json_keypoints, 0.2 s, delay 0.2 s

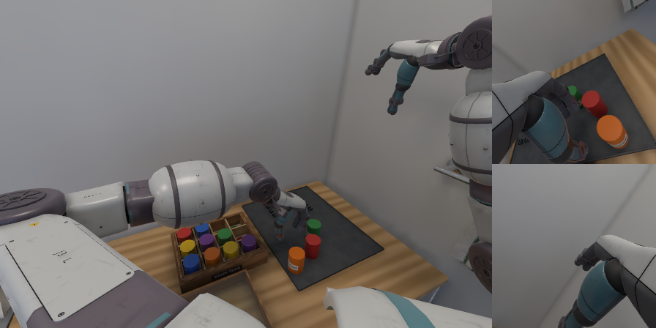R 788 99 539, 52 24 -82, 74 35 57, 119, tips 21 -14 152, 30 130 154, 6 130 155. L 617 303 122, 0 1 -100, -80 60 0, 56, tips 21 -19 153, 34 -96 155, 9 -96 155. Base. Camera 62 257 663, 83 28 -48, 30 -95 -3
{"right": {"points": [725.7, 70.9, 637.7, 736.5, 75.1, 499.5, 839.8, 123.4, 579.0], "thumb": [21.3, -13.6, 151.9], "index": [29.9, 129.6, 153.6], "middle": [5.8, 130.3, 154.5]}, "left": {"points": [616.7, 302.3, 242.2, 586.2, 326.2, 122.3, 647.4, 280.3, 122.1], "thumb": [21.3, -19.4, 153.2], "index": [33.9, -96.3, 154.9], "middle": [9.0, -96.3, 154.6]}, "base": [0.0, 0.0, 0.000]}

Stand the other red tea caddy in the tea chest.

{"right": {"points": [725.8, 70.8, 637.6, 736.6, 75.1, 499.4, 839.9, 123.4, 579.0], "thumb": [21.2, -13.5, 151.9], "index": [30.0, 129.5, 153.6], "middle": [5.7, 130.2, 154.5]}, "left": {"points": [637.8, 240.0, 238.8, 615.3, 270.2, 118.6, 661.1, 209.1, 119.0], "thumb": [21.4, -19.2, 153.2], "index": [33.9, -96.5, 154.9], "middle": [8.9, -95.5, 154.6]}, "base": [0.1, 0.0, 0.000]}
